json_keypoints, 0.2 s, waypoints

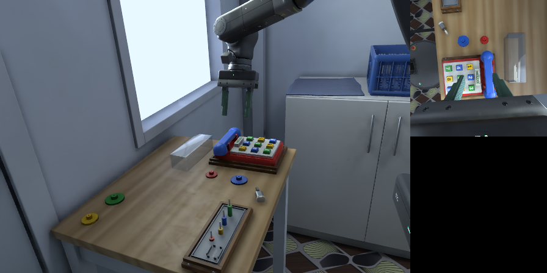R 594 -153 146, 4 33 -94, 100 -8 1, 58. Camera 372 647 430, 35 -85 -39, -94 -34 -8
{"arm": {"points": [589.9, -192.5, 258.8, 555.2, -149.6, 145.3, 633.4, -156.2, 146.0]}}

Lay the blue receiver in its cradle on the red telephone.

{"arm": {"points": [568.0, -185.2, 281.0, 518.5, -140.9, 167.4, 625.8, -149.9, 168.2]}}
